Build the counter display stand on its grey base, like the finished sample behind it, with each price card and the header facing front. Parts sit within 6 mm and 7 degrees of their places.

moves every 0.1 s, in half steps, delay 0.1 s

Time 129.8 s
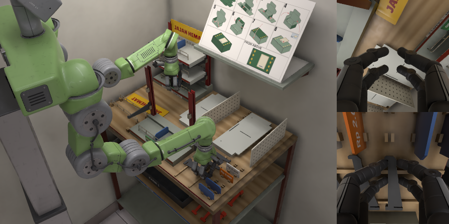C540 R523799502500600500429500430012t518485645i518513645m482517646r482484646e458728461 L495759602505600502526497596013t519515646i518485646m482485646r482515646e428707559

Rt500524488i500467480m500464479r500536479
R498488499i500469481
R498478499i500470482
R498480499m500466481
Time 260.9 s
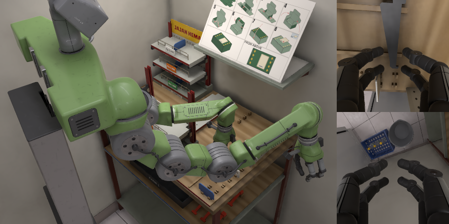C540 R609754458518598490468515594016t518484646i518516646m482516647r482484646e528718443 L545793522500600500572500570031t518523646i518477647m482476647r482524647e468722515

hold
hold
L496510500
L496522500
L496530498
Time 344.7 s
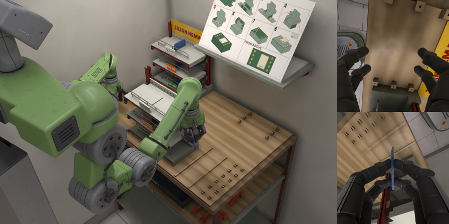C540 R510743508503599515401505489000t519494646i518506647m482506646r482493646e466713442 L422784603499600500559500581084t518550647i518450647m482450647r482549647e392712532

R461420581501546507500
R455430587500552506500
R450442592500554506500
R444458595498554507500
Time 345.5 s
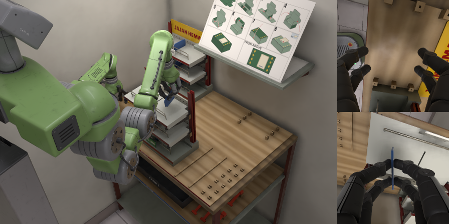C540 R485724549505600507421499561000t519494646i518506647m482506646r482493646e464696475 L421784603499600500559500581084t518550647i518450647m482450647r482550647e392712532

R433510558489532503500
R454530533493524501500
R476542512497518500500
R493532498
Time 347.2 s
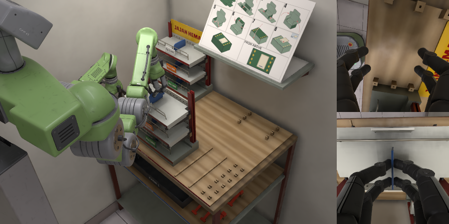C540 R477731555505600502432502573000t519494646i518506647m482506646r482493646e460697484 L422784603499600500559500581084t518550647i518450647m482450647r482550647e392712532

R500502497499500501500 L499496496
R502504496
R502504496
R502502496e501496501 Le501500504
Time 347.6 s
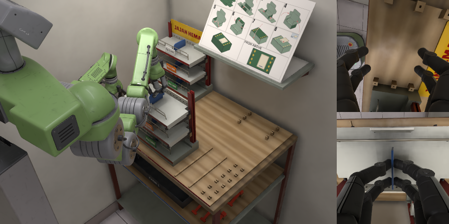C540 R477732555504600501432502573000t519494646i518506647m482506646r482493646e460698484 L421784603499600500559500581084t518550647i518450647m482450647r482550647e392712532

R502502496e503494500
Re503496500
R502502493
hold
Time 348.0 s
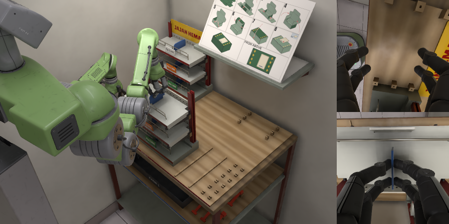C540 R477732555504600501432502573000t519494646i518506647m482506646r482493646e460697483 L421784603499600500559500581084t518550647i518450647m482450647r482550647e392712532

R504502493e503494497 Le501500504
Re501492499 Le501502504
R500502494
R497500497
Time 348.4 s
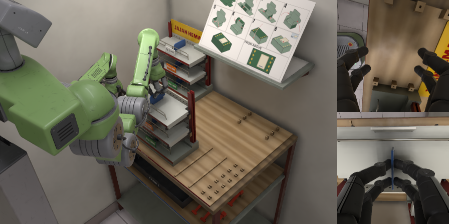C540 R477732555504600501432502573000t519494646i518506647m482506646r482493646e460696483 L421784603499600500559500581084t518550647i518450647m482450647r482550647e392713532

R496498501e498490504 Le501500504
hold
R499500496
R502500493
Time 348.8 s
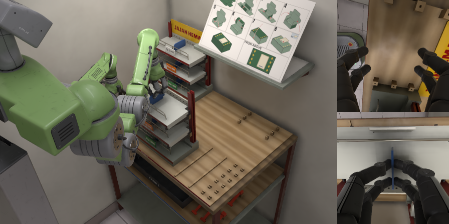C540 R477733555505600501432502573000t519494646i518506647m482506646r482493646e460695483 L421784603499600500559500581084t518550647i518450647m482450647r482550647e392713532

R503502494
R502506496
R502510496
R502510496
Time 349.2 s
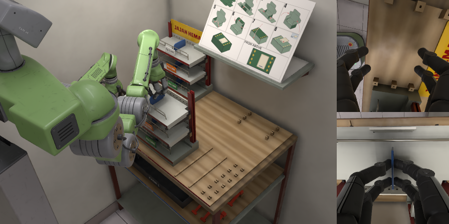C540 R477734555505600501432502573000t519494646i518506647m482506646r482493646e460696482 L421784603499600500559500581084t518550647i518450647m482450647r482550647e392713532

hold
hold
hold
Rt500519489i500471482m500473484r500527484 L489502486
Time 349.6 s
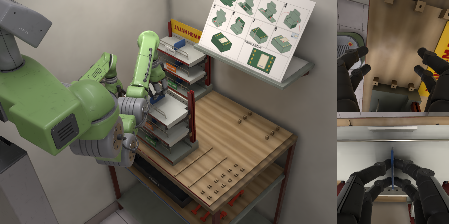C540 R477735555505600501432502573000t519494646i518506647m482506646r482493646e460696482 L421784603499600500559500581084t518550647i518450647m482450647r482550647e392713532

R500500497t500507497i500489495m500490496r500510496 L477506473500498500500
Rt500499500i500501500m500501500r500499500 L460510458499496499500
R500500494t500499500i500501500m500501500 L452510452499494499500
Rt500498500i500501500m500501500r500499500 L456512454500494500500
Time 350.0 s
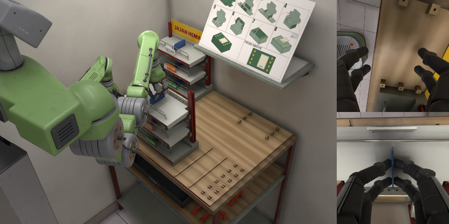C540 R477734555505600501432502573001t519492646i518508647m482508647r482491646e460696482 L414786596500600500557500582084t518550647i518450647m482450647r482550647e386720524

Rt500498500i500501500m500501500r500498500 L467508462500496500500
Rt500495500i500506500m500505500r500495500 L482504478
R500496497t500495500i500507500m500507500r500494500
R500476497i500505500m500505500r500496500
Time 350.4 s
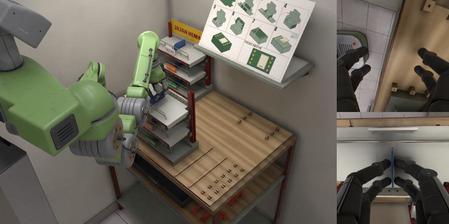C540 R477734555504600501432502573011t519487646i518514647m482513647r482486646e460696482 L410788592500600500556500583084t518550647i518450647m482450647r482550647e383723518

R500456497500498500500
R494446494501488501500i500500499
R485450490501476501500
R480460488503460500500
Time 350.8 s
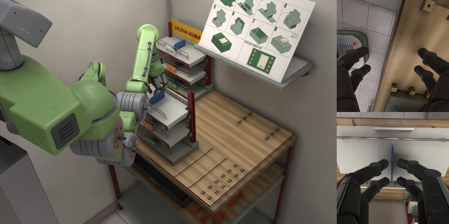C540 R475724555504600502424501565013t519486646i518514646m482514647r482486646e460690482 L410788592500600500556500583084t518550647i518450647m482450647r482550647e383723519

R478472488503448500500
R478480488504442502500
R479482490504440502500
R479480490504440502500 L500498497
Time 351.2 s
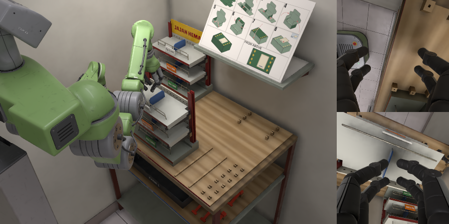C540 R471720553501600506404500528013t519486646i518514646m482514647r482486646e458687479 L410788592500600500556500583084t518550647i518450647m482450647r482550647e383723519

R479480490503442500500
R476480489503450500500
R479482490503460500500
R487488493501478501500
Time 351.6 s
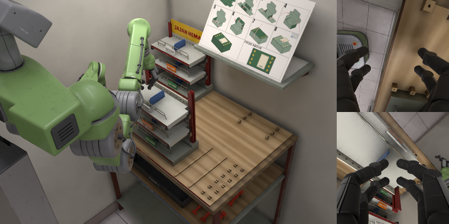C540 R466716552499600509400499495013t519486646i518514646m482514647r482486646e456684476 L410788591500600500556500583084t518550647i518450647m482450647r482550647e383723519

hold
hold
R502498496500500500500
hold
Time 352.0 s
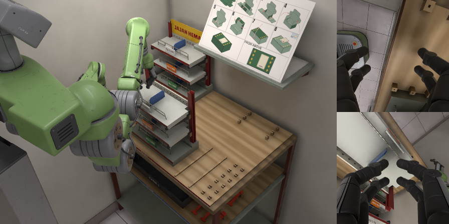C540 R466716552498600508400499494013t519486646i518514646m482514647r482485646e456684476 L410788592500600500556500583084t518550647i518450647m482450647r482550647e383723519

hold
B500500499
B506503491
B518508478
B531512463
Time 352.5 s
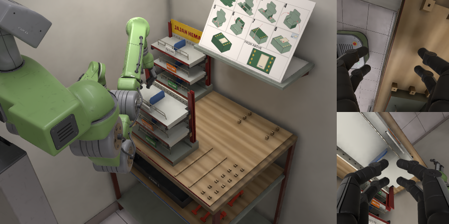C540 R469716551499600509400499497013t519486646i518514646m482514647r482486646e458684478 L414787593501600500558499581084t518550647i518450647m482450647r482550647e386723522

R507506510 B540515453
B542516449
B540515452
B532512461
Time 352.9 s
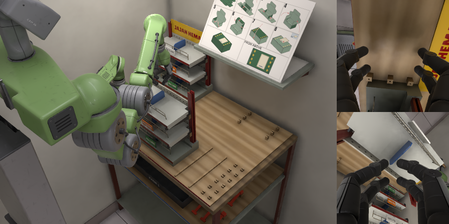C540 R492717560500600508401499511013t519486646i518514646m482514647r482485646e469684486 L442789608500600499569501573084t518550647i518450647m482450647r482550647e404723540

B520508475
hold
hold
hold
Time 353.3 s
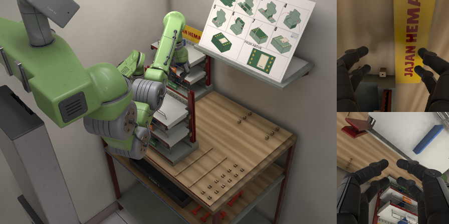C540 R499717560500600508401499515013t519486646i518514646m482514647r482485646e472684486 L452788611500600499572501569084t518550647i518450647m482450647r482550647e409723543

hold
hold
hold
hold
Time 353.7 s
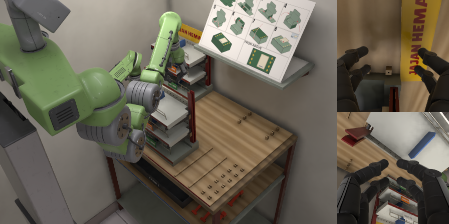C540 R497716559500600508401499515013t519486646i518514646m482514647r482485646e473684488 L450787609500600500572500570084t518550647i518450647m482450647r482550647e410723544

hold
hold
hold
L499496519500498500500e510500524
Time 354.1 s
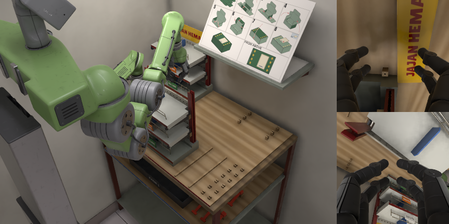C540 R498716560500600508401499515013t519486646i518514646m482514647r482485646e472684487 L451788610500600500572500570084t518550647i518450647m482450647r482550647e410723544

R501500498 L504498547500494500500
L508500569500492500500
L507502571502492501500
L503516548
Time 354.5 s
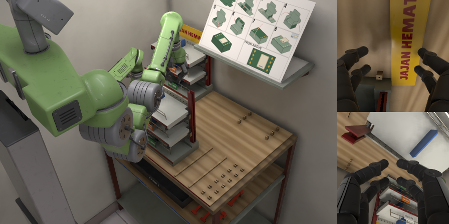C540 R498716560500600508401499515013t519486646i518514646m482514647r482485646e473684488 L452788620500600499569500573084t518550647i518450647m482450647r482550647e414718555

L501526520503498499500
L497520501
L498506496
hold
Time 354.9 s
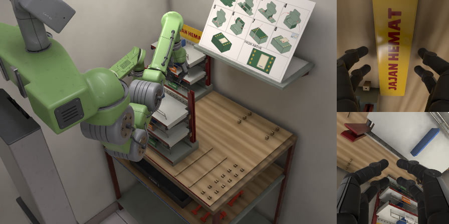C540 R498716560500600508401499515013t519486646i518514646m482514647r482485646e472684487 L452792625500600500568500574084t518550647i518450647m482450647r482550647e415717558

hold
hold
hold
L499498497
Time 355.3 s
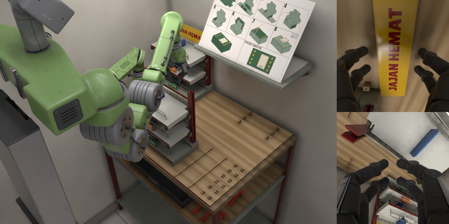C540 R498716560500600508401499515013t519486646i518514646m482514647r482485646e473684487 L452792625500600500568500574084t518550647i518450647m482450647r482550647e415717558

L499496497
L499496497
hold
hold
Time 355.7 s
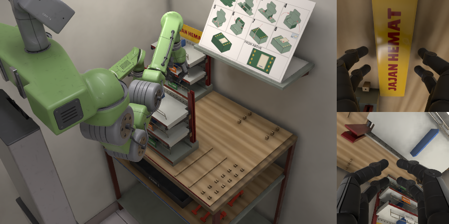C540 R498716560500600508401499515013t519486646i518514646m482514647r482485646e472684487 L452792626500600500568500574084t518550647i518450647m482450647r482550647e415717558

hold
L499510497
L499522497
L499528497
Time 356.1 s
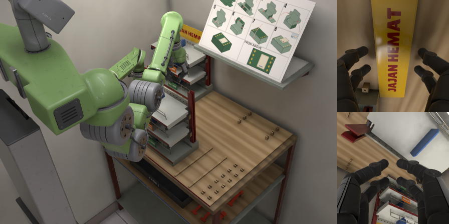C540 R498716560500600508401499515013t519486646i518514646m482514647r482485646e472684487 L452796626500600500568500574084t518550647i518450647m482450647r482550647e415717559

L499526497
L499522497
L498516496
hold
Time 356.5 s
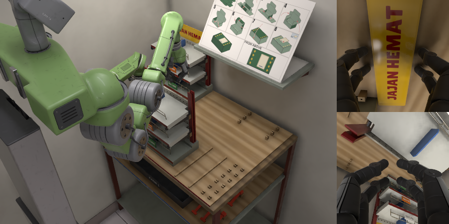C540 R498716560500600508401499515013t519486646i518514646m482514647r482485646e472684487 L452799626500600500568500574085t518550647i518449647m482450646r482549647e416717560

hold
L498504496
hold
Lt500495500i500503500m500503500r500498500
Lt500493500i500509500m500505500r500495500
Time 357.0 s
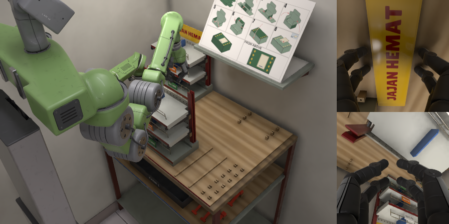C540 R498716560500600508401499515013t519486646i518514646m482514647r482485646e472684487 L452799626500600500568500574082t518548647i518450646m482450646r482549647e416717560

Li500511500
Lt500498500i500506500m500506500
Li500505500m500506500r500495500
Li500505500m500506500r500495500
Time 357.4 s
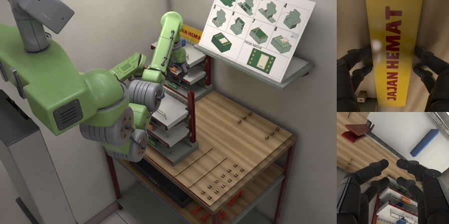C540 R498716560500600508401499515013t519486646i518514646m482514647r482485646e472684487 L452800626500600500568500574072t518544647i518456646m482455646r482546646e416717560

Lt500498499m500506500r500495500
Lt500496500r500495501
Lt500499500i500502500m500502500r500498500
Lt500496500i500508500m500507500r500492500
Li500508500m500508500r500492500
Lt500495500i500509500m500509500
